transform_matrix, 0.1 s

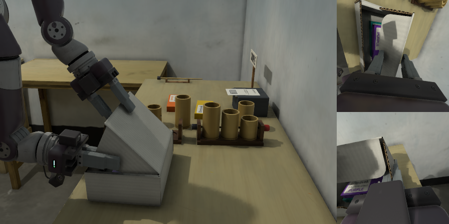R 491 -90 899, 99 2 -14, 2 -100 0, 6. L 476 28 961, 58 0 -82, 82 -1 58, 47. Base. Camera 673 -642 1232, -12 92 -37, 99 12 0
right matrix: 0.142 0.020 0.990 0.491 0.007 -1.000 0.019 -0.090 0.990 0.004 -0.142 0.899; gripper: 0.006
left matrix: 0.008 0.815 0.579 0.476 1.000 -0.008 -0.003 0.028 0.002 0.579 -0.815 0.961; gripper: 0.047
base: 0.000 0.000 0.000

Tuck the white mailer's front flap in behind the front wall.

right matrix: 0.140 0.023 0.990 0.491 0.007 -1.000 0.023 -0.090 0.990 0.004 -0.140 0.900; gripper: 0.000
left matrix: 0.007 0.822 0.569 0.483 1.000 -0.004 -0.006 0.028 -0.002 0.569 -0.822 0.953
